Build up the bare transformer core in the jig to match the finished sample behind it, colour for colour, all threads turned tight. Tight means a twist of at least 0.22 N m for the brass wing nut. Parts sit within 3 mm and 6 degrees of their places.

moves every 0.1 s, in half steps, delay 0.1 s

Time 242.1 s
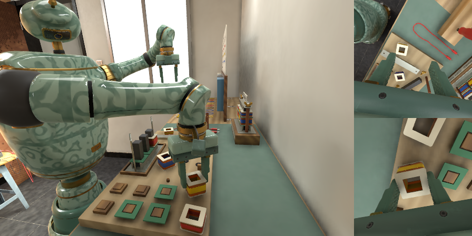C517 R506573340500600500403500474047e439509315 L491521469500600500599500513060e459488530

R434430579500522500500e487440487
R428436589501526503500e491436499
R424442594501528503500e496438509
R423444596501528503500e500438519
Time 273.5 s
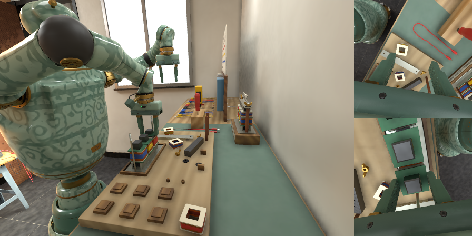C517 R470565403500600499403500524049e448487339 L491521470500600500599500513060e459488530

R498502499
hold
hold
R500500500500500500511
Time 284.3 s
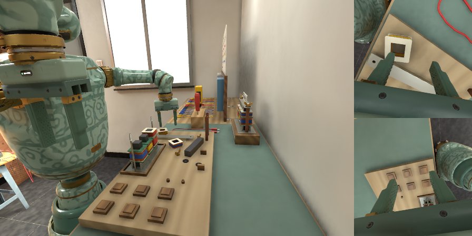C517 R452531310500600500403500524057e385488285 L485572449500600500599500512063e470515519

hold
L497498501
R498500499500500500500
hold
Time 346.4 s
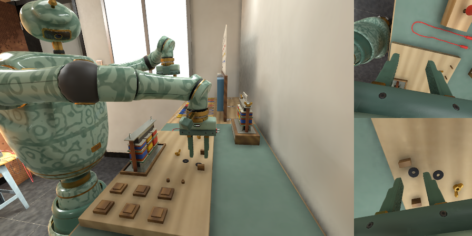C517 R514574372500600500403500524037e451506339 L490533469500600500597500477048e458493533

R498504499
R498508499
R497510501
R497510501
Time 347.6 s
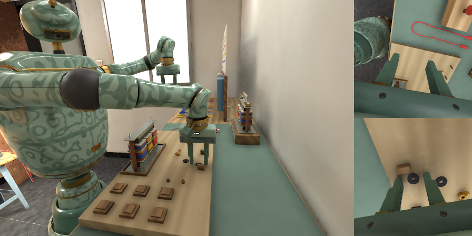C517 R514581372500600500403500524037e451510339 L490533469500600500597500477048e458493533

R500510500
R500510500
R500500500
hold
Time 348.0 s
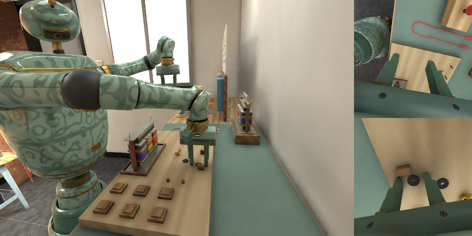C517 R514582372500600500403500524037e451510340 L490533469500600500597500477048e458493533

hold
hold
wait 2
R498500499500500500479
hold
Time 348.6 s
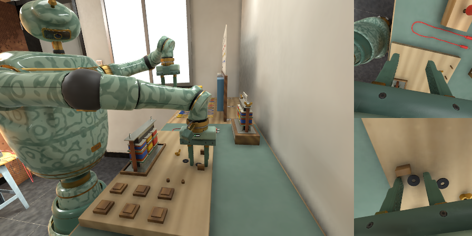C517 R514582372500600500403500524032e451510340 L490533469500600500597500477048e458493533

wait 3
R499500502500500500494
hold
hold
R500482500
R496462499
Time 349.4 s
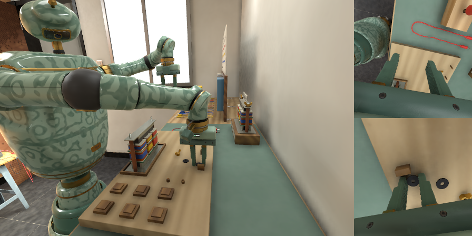C517 R514582372500600500403500524021e451510340 L490533469500600500597500477048e458493533

R482436498
R462418496
R435410493
R413410494e462422434
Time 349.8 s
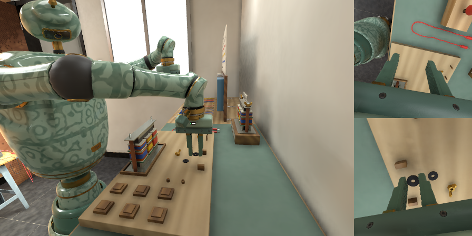C517 R510570372501600500403501524021e449502334 L490533469500600500597500477048e458493533

R400412492e454418439
R394416490e449426443
R390422490499500504500
R387428491
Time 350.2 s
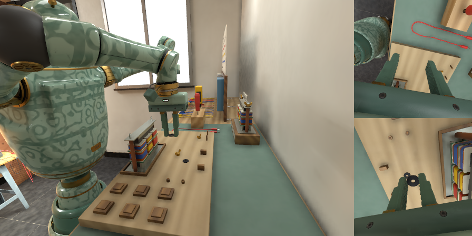C517 R490551370502600500403502524021e438486320 L490533469500600500597500477048e458492533

R387438491
R394454490
R423486493
R459514497
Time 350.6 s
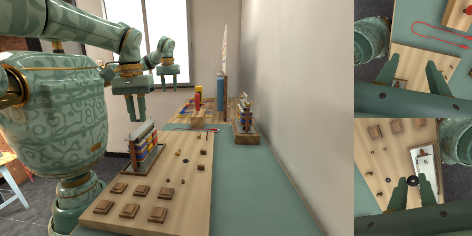C517 R467538369501600500403501524021e425475309 L490533469500600500597500477048e458492533

R484518499
hold
hold
hold
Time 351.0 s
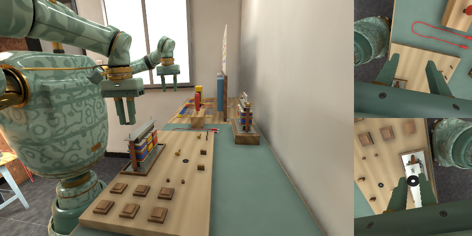C517 R462540368500600500403500524021e423475307 L490533469500600500597500477048e458492533

R500502500
R500506500
R500508500
R498510499
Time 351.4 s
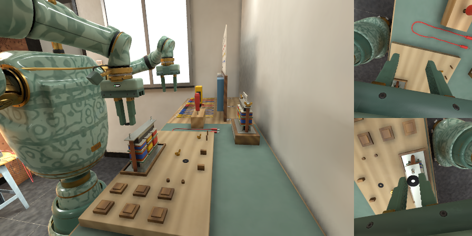C517 R462541368500600500403500524021e423476307 L490533469500600500597500477048e458492533

R497510501
R498510499
R500510500498500499500
R500510500
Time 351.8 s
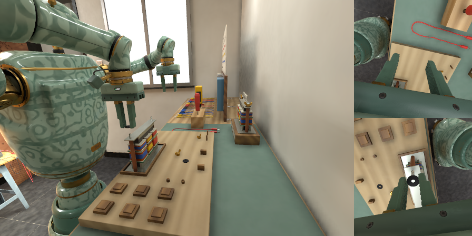C517 R462543368500600500403500524021e424477307 L490533469500600500597500477048e458492533

R499508502
R498508499
R498510499
R500510500
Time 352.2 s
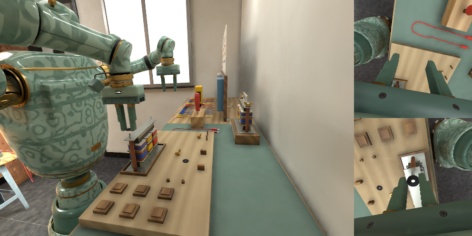C517 R462546368500600499403500524021e425478307 L490533469500600500597500477048e458492533

R499508502
R500506500
R498504499
R498502499
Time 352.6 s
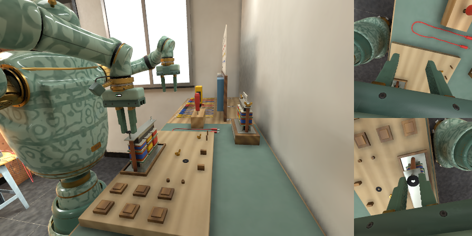C517 R462547368500600499403500524021e425479307 L490533469500600500597500477048e458492533

R500504500
R499504502
R497504501
R498504499
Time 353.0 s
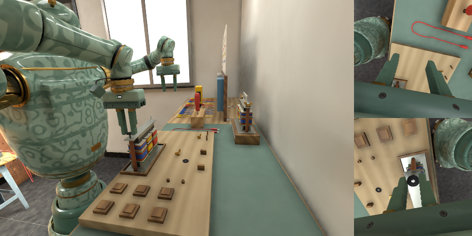C517 R462548368500600499403500524021e425480307 L490533469500600500597500477048e458492533

R500504500
R500504500
R500504500
R497506501
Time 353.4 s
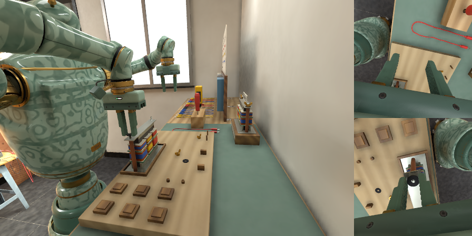C517 R462549368500600499403500524021e426480307 L490533469500600500597500477048e458492533

R497508501
R500510500
R500510500
R500508500
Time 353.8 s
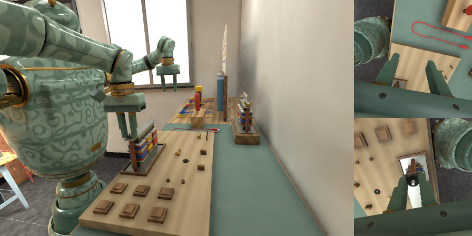C517 R462551368500600499403500524021e426481307 L490533469500600500597500477048e458492533

R497506501
R498500499
hold
R500500500
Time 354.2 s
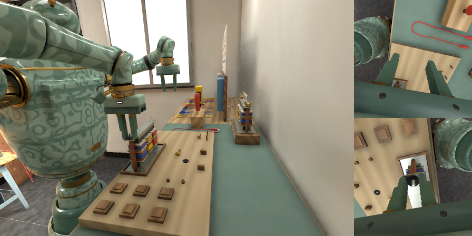C517 R462552368500600499403500524021e426482307 L490533469500600500597500477048e458492533

hold
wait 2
R499500502500500500511
hold
hold
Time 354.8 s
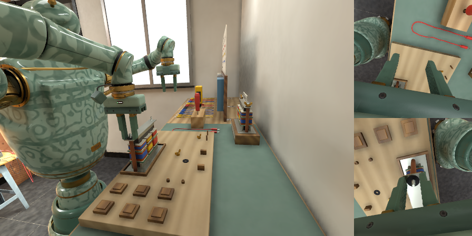C517 R462552368500600499403500524032e426482307 L490533469500600500597500477048e458492533

R498500499
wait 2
R500474500
R506454502
R542460513
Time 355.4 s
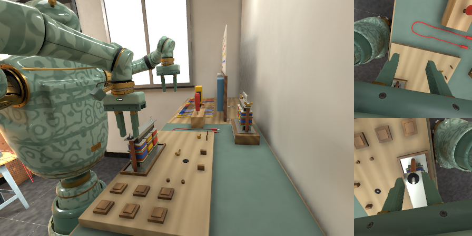C517 R462549368500600500403500524032e426481307 L490533469500600500597500477048e458492533

R582484525500500500504
R605518530
R609548531
R603566529501500498500
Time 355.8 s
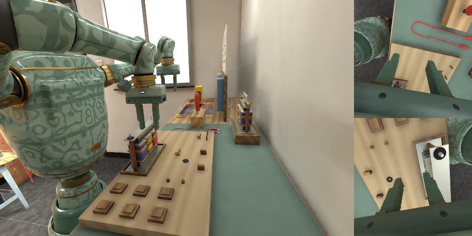C517 R482550374499600499403499524036e437483319 L490533469500600500597500477048e458492533

R596576529
R586586525
R571590520
R542576513
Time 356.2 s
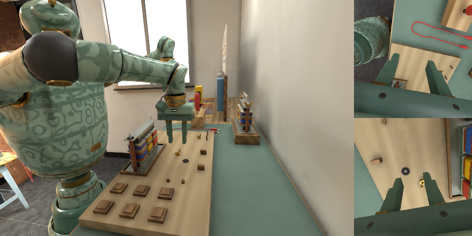C517 R499565378498600500403499524036e446495329 L490533469500600500597500477048e458492533

R516554505
R504528501
hold
R500502500501500498500
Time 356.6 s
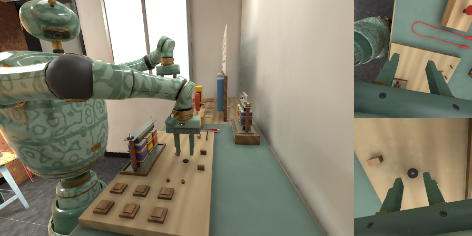C517 R503575380500600500403500524036e449504335 L490533469500600500597500477048e458492533

R498500499
hold
hold
R500504500
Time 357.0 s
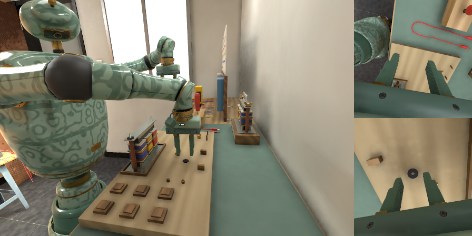C517 R503575379500600500403500524036e449504334 L490533469500600500597500477048e458492533

R500508500
R498510499
R498510499
R497510501
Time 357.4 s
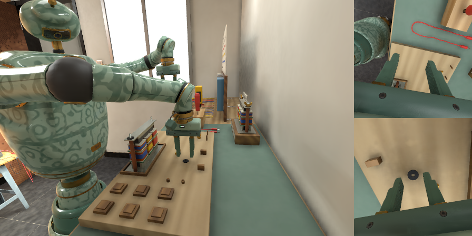C517 R503577379500600500403500524036e449505334 L490533469500600500597500477048e458492533

R499508502
R500508500
R498510499
R498510499
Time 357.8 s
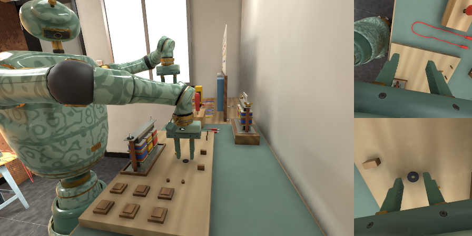C517 R503580379500600500403500524036e449507334 L490533469500600500597500477048e458492533

R500510500
R500510500
R499508502
R497508501e501498503
